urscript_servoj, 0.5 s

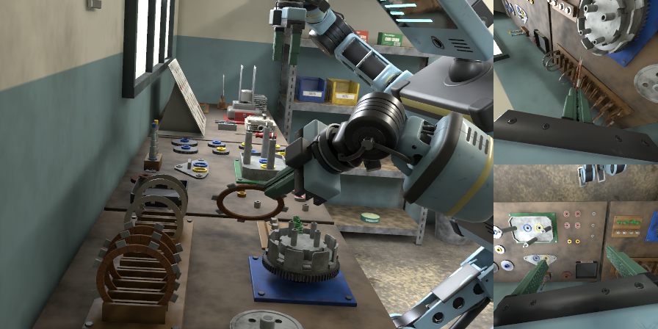R joints 169 49 -97 93 -58 114 -131, 458 -295 362, 0 0 -100, 0 100 0, 110. L joints 105 52 -51 86 103 -69 25, 652 254 190, 39 -68 -62, 20 72 -66, 2. Torso joints 288. Base. Camera 946 1064 434, -28 -93 -24, -96 27 8
servoj([2.9429, 0.8557, -1.6918, 1.6156, -1.0205, 1.9975, -2.2906]) # right
rq_move(0) # right
servoj([1.8393, 0.9023, -0.8834, 1.4936, 1.7948, -1.1964, 0.4382]) # left
rq_move(251) # left
set_torso([0.288])
set_base([0.000, 0.000, 0.0000])

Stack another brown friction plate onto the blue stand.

servoj([2.9451, 0.8542, -1.6911, 1.6131, -1.0201, 1.9998, -2.2911]) # right
servoj([1.6290, 1.0235, -0.7756, 1.5692, 2.1758, -1.1428, 0.3944]) # left
rq_move(254) # left
set_torso([0.287])
set_base([0.000, 0.000, -0.0001])
